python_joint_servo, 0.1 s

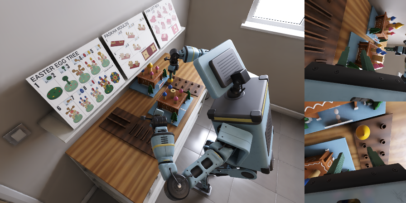R joints 130 37 -96 73 -81 94 -145, 613 -272 974, -1 1 -100, 1 -100 -1, 66. L joints 116 72 -77 125 91 -50 66, 510 219 1022, 50 -56 -66, 2 -75 66, 33. Torso joints 378. Base. Camera 180 771 1858, 36 -57 -74, -86 -51 -1
right.servo_j([2.271, 0.644, -1.672, 1.267, -1.412, 1.633, -2.530])
right.gripper.move(0.066)
left.servo_j([2.021, 1.260, -1.336, 2.177, 1.584, -0.877, 1.160])
left.gripper.move(0.033)
torso.move(0.378)
base.move(0.000, 0.000, 0.000)

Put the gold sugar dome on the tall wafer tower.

right.servo_j([2.227, 0.619, -1.679, 1.117, -1.443, 1.602, -2.665])
